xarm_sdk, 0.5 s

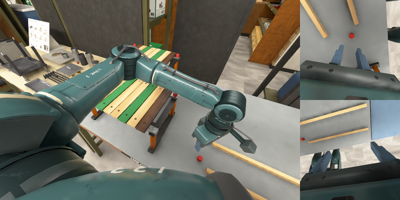R 329 -378 260, 0 0 -100, 0 -100 0, 110. L 366 -29 91, 0 0 -100, -82 57 0, 35. Base. Head 30 45. Camera 100 40 515, 62 35 -70, 49 -87 0
right.set_servo_cartesian([329.1, -378.1, 259.7, 180.0, 0.0, -0.1])
right.set_gripper_position(850)
left.set_servo_cartesian([366.4, -28.8, 90.9, -179.9, 0.1, -124.9])
left.set_gripper_position(269)
base.move(0.0, 0.0, 0.0)
head.move(29.6, 44.7)

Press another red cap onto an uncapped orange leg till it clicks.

right.set_servo_cartesian([329.2, -378.0, 259.7, 180.0, 0.0, -0.1])
left.set_servo_cartesian([354.0, -43.1, 78.6, -179.8, 0.0, -127.9])
base.move(0.0, -0.3, 0.0)
